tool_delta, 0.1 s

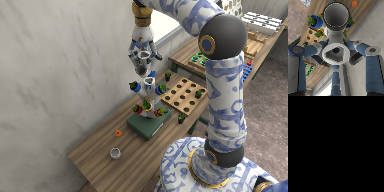R -13 442 598, 0 100 0, -76 0 65, 48, tips 0 -31 146, 27 16 146, -28 16 146. Base. Camera 980, -2 77 64, 100 3 0

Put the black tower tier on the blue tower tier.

R491483516500500500485t500526489i470482483m530481482 B500500500
